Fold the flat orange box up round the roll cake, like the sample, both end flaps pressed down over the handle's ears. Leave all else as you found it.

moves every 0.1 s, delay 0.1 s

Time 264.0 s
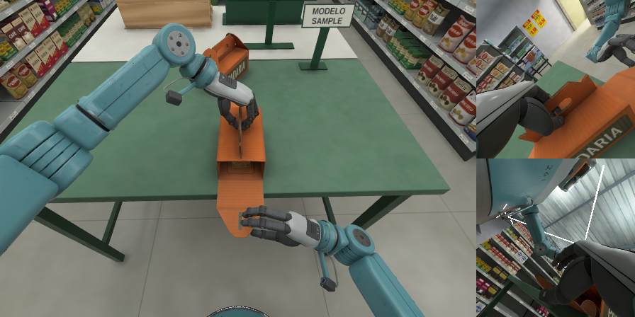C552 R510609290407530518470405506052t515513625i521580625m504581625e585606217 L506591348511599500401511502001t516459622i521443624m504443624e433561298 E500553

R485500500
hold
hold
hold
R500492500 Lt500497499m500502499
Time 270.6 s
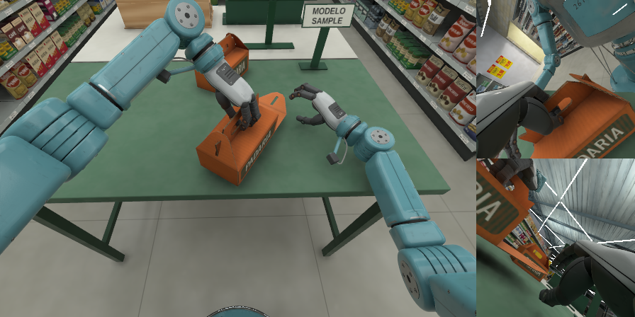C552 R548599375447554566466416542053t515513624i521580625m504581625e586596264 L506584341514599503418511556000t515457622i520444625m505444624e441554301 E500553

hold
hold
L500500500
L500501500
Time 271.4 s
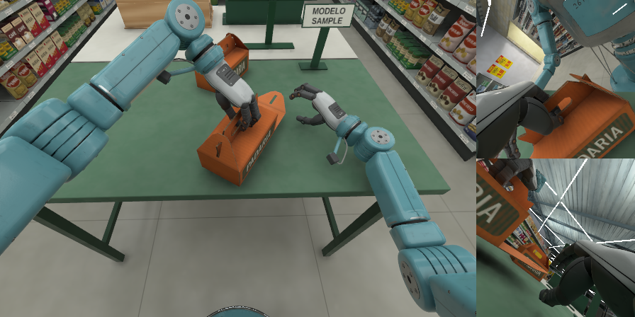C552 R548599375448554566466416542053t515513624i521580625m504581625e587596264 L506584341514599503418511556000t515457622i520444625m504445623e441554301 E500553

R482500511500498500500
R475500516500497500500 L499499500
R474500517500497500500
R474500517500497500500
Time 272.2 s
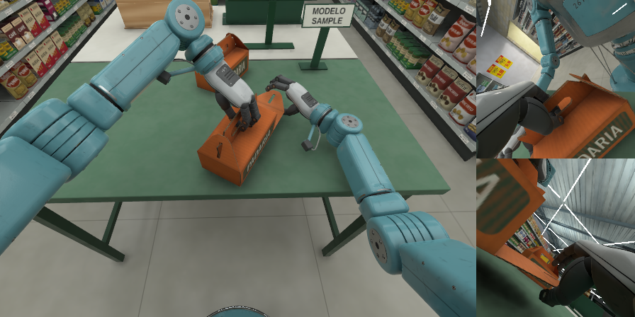C552 R531599385443554562464416540053t515513624i521580625m504581625e574590277 L506585341514599502418510556000t515457622i519444625m504445623e442554301 E500553

R496499502 L501513500496500503500m500508496
R501496500501500502500 L501512501496500503500
R502493499503500504500 L500512501496500502500
R502490498504499505500 L501508500m501506497
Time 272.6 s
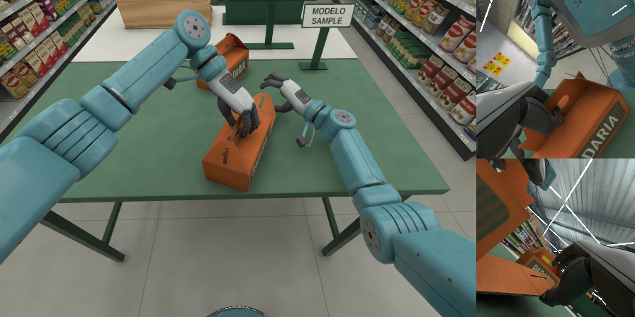C552 R528599387443553562464416539053t515513624i521580625m504581625e572588280 L506590341510599496417511555000t516457622i519443625m503446623e446554301 E500553

R501487496503498506500t501501501 L500508500
R500483494503495509500
R499481491503493511500e502500500
R498479489503492513500t501502500e502500500
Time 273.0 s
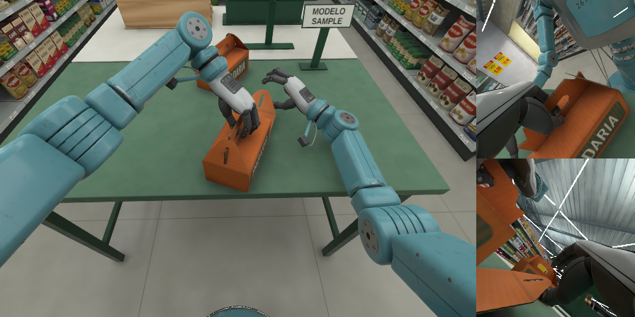C552 R528593386436545562471411534053t515512625i521580625m504581625e571588280 L506591342510599494417512555000t516458622i519444624m504446623e448553302 E500553

R496478486502491512500
R493477485498490509500
R491476485493489505500
R489477482491493502500
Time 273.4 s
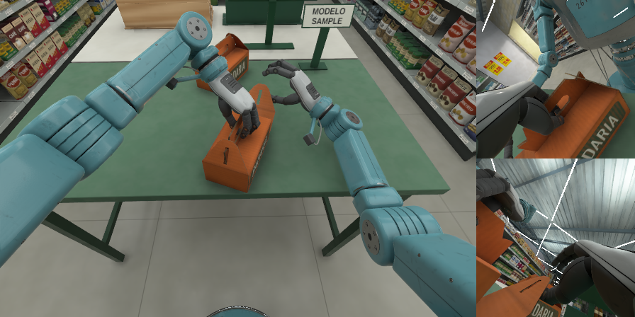C552 R526583379422532554481406529052t515514625i521580625m504581625e572589279 L506591342510599494417512555000t516458622i519444624m504446623e448553302 E500553

R488478480492498501500
R487482478495500500500
R488486479497500499500t500500499
R490492483
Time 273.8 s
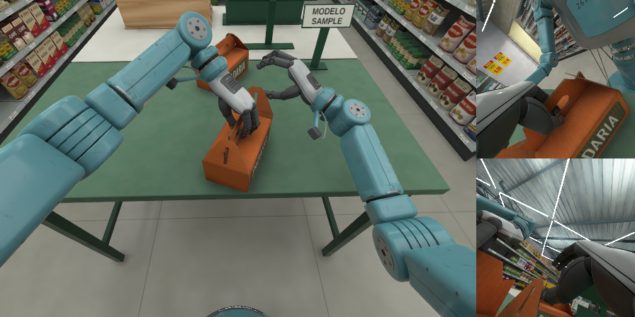C552 R521574371419536546481409538052t515514625i521580625m504581625e578592274 L506591342510599494417512555000t516458622i519444624m504446623e448553302 E500553

R493496488t500499499
R496499494
hold
R500500500
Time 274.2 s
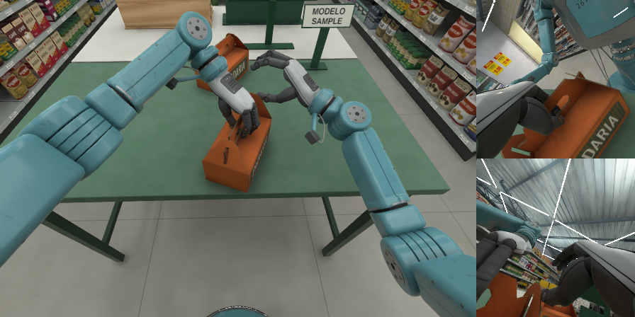C552 R517571365419537545480410539052t515514624i521580625m504581625e581594270 L506591342510599494417512555000t516458622i519444624m504446623e448553302 E500553

Rt501500501
hold
R499501501500499500500t500500501
R497500501500497499500 Lt500476488m500506498
R495500500500495499500
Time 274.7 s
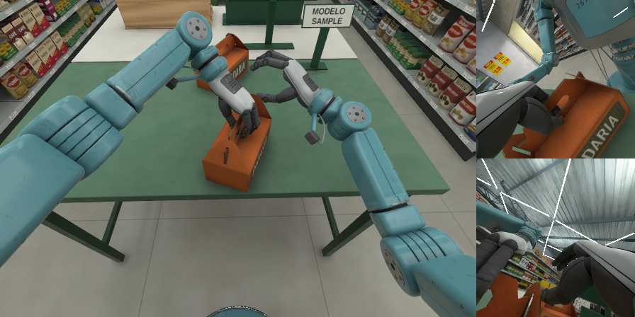C552 R517571365418537544480410539052t515513625i521580625m504581625e581594270 L506591342510599494417512555000t516458622i519444624m504446623e448553302 E500553

R495500500499495499500
R495499500499495499500
R495500500499495499500
R494500499499495499500
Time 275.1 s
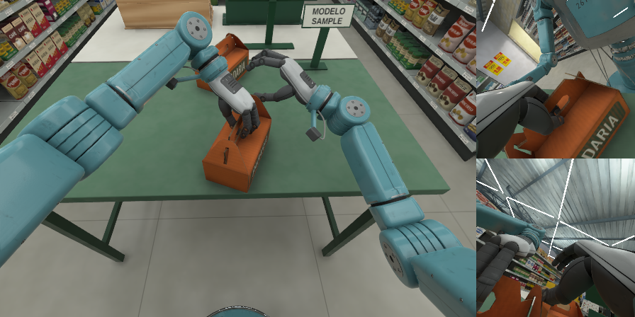C552 R515571364416539538475411538052t515513625i521580625m504581625e580592273 L506591342510599494417512555000t515458622i519444624m503446623e448553302 E500553

R494500499499495499500t501500499
R496500498500496499500
R497501497
R498501496
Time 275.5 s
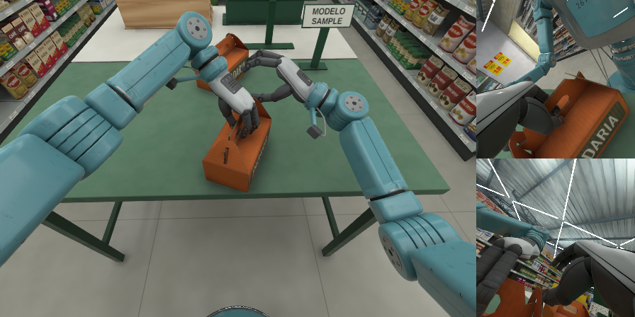C552 R513571363414541532472411536052t515514624i521580625m504581625e580591275 L506591342510599494417512555000t515458622i519444624m503446623e448553302 E500553

R498501495e505501496
R498501495
R498502495t501499501
R498502495
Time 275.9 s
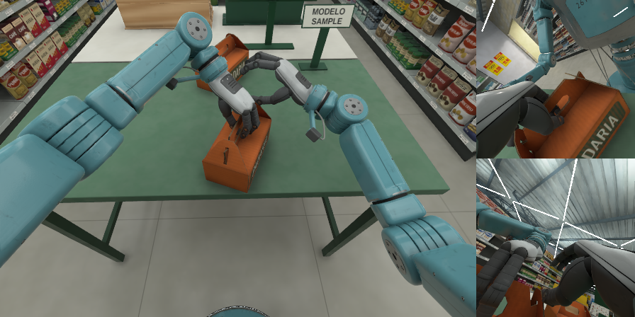C552 R512571361415540532472411536052t514514624i521580625m504581625e581591274 L506591342510599494417512555000t515458622i519444624m503446623e448553302 E500553

R497503495
R497503495
R497503495t503499500
Lt499476488i501517493m501505498
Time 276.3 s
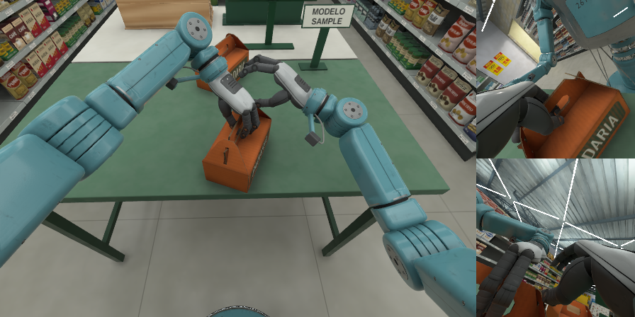C552 R511572359415541532471411536052t514513624i521580625m504581625e582592272 L506591342510599494417512555000t515458622i519444624m503446623e448553302 E500553

R499502499
Li500516494
Rt504499500 Lt498476488i498513495m501505497
Rt504498500
L500500501500500500500
hold
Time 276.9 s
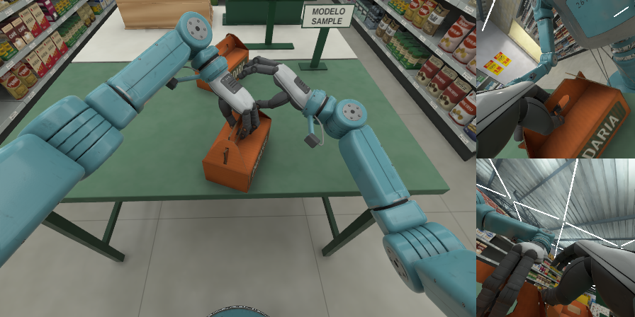C552 R511572358415541532471411536051t514514624i521580625m504581625e582593272 L506591342510599494417512554000t516458622i522444625m504446623e448553302 E500553

Li498516494m500506497
hold
R499501499t504497501 L500499500500500500500
hold
hold
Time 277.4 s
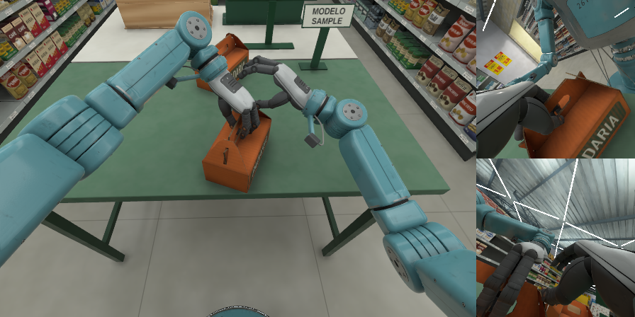C552 R511572358415541532472411536052t515514625i521580625m504581625e582593271 L506590342510599493417512554000t516457622i522443626m504446624e448553301 E500553

Rt504497500
L500500500t498481491i499513494m501505497
R501499501502499499500t504496500 Lt499493497i500505498m500502499
R504497502506497498500t504496500 Lt500501500i500499500m500499500
R507494504510495496500 L500502500t500501500i500499500
R510493504512494495500t499500500 L501505499501501501500t500501500i500498500m500498500
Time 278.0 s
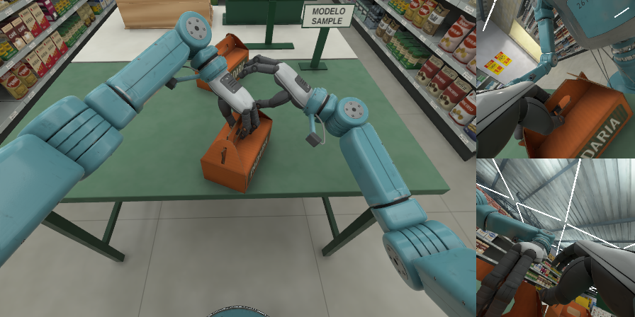C552 R512572358415541532469410532054t518511625i521580625m504581625e581592272 L506591342510599494417512554000t516459623i522443625m504445624e447553301 E500553

R519492500510497494500t497502500 L500503499t500502500i500497500m500498500
R530494494506500493500 L500501499t500506500i500494500m500495500
R540496487501504492500t498502500 L500497499t499515501i500487500m500489501
R545497483498507492500 L500490500t499524501i499482500m500485501
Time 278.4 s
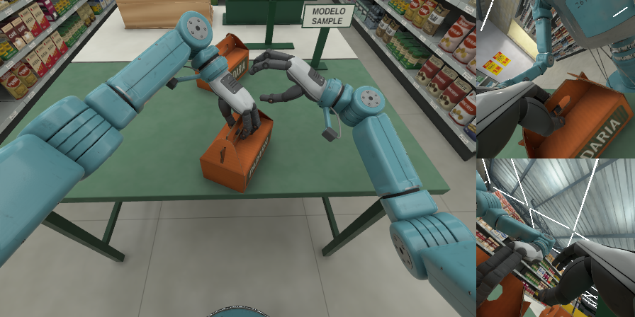C552 R519569358417544534460410518054t516512625i521580625m504581625e586589274 L506591342509599494417511555005t516461622i522440625m504442624e447553301 E500553

R546498481496507493500e545495473 L500479500t499519501i499488500m500486501
R543498481496507493500 L500469500t499510501
R534498485497505495500 L499464500
R524499490498504496500 L496463500t500499500i500501500
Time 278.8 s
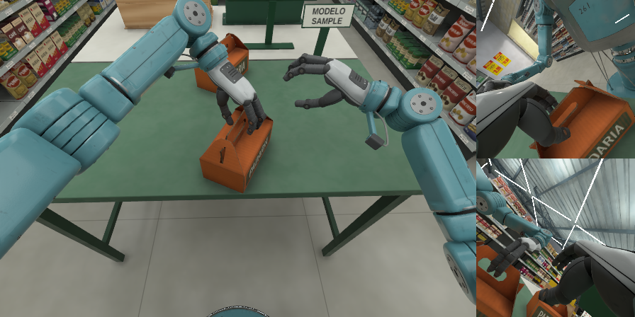C552 R538568351426554540453416526053t516513625i521580625m504581625e603587264 L506583342509599495417511555042t515482624i521424625m504426625e447550302 E500553

R513500495 L490470500500495501500t500499500e484484503
L484478501500489501500e470493500
L477485500499484500500
L472489500499482499500
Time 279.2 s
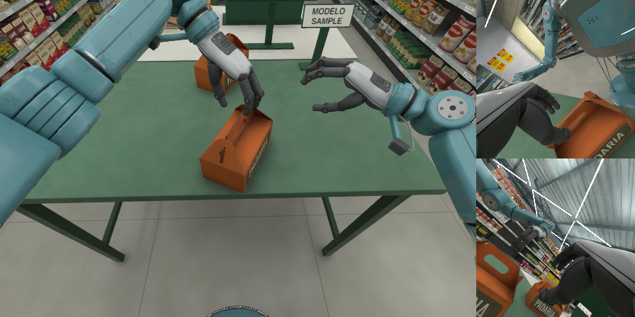C552 R545568348429557542451418529053t515513625i521580625m504581625e609586259 L502570342508600496413509548042t515482624i521425625m504425625e441544303 E500553

L470490501500481499500
L470490501500481500500
L471491500499482500500
L473492500500483500500
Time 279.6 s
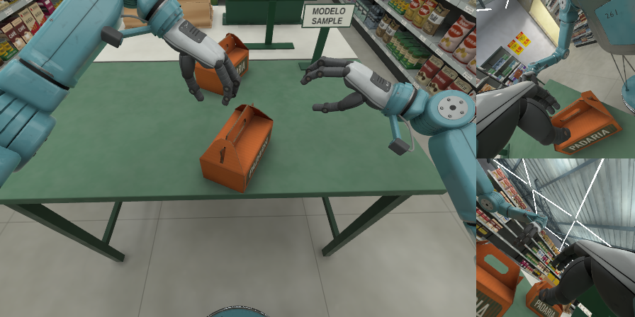C552 R545568348429557542451418529053t515513625i521580625m504581625e609586259 L490565342510599498403510523042t515482624i521425625m504425625e424547300 E500553

L478493501500486500500
L485495500500490500500
L492497500
hold
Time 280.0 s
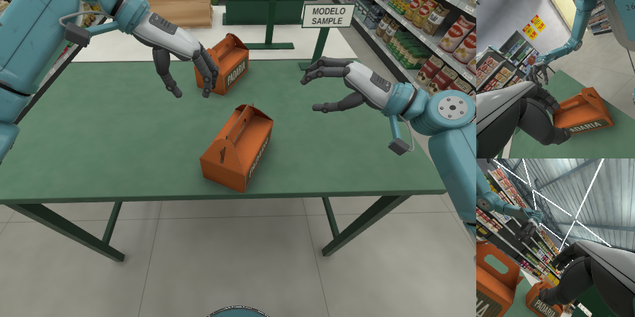C552 R545568348429557542451418529053t515513625i521580625m504581625e609586259 L481562342510599500401510503042t515482624i521425625m504425625e414549296 E500553

hold
L500500500500500500500
hold
hold
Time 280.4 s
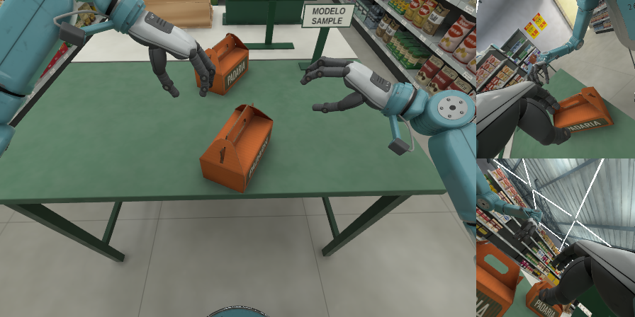C552 R545568348429557542451418529053t515513625i521580625m504581625e609586259 L480562342511599500401511502042t515482624i521425625m504425625e413549296 E500553

hold
hold
hold
hold
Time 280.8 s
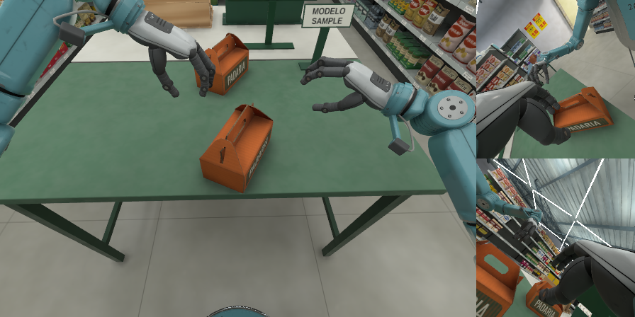C552 R545568348429557542451418529053t515513625i521580625m504581625e609586259 L480562342511599500401511502042t515482624i521425625m504425625e413549296 E500553

done
